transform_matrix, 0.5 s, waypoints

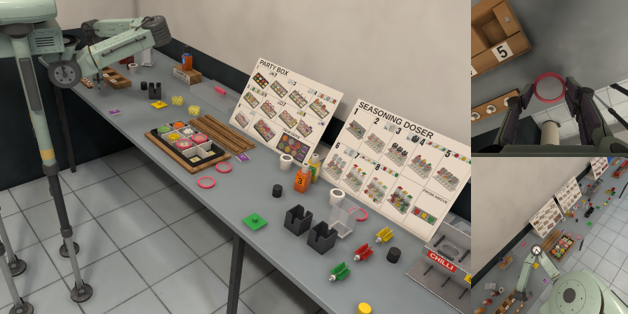R 393 290 57, 0 0 -100, -23 -97 0, 57. Base. Camera 63 -1466 819, 44 71 -55, 87 -49 7
matrix: 0.973 -0.229 -0.002 0.393 -0.229 -0.973 0.002 0.290 -0.003 -0.002 -1.000 0.057; gripper: 0.057
base: 0.000 0.000 0.000

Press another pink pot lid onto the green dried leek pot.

matrix: 0.955 -0.295 -0.004 0.452 -0.295 -0.955 0.000 0.221 -0.004 0.001 -1.000 0.107; gripper: 0.040
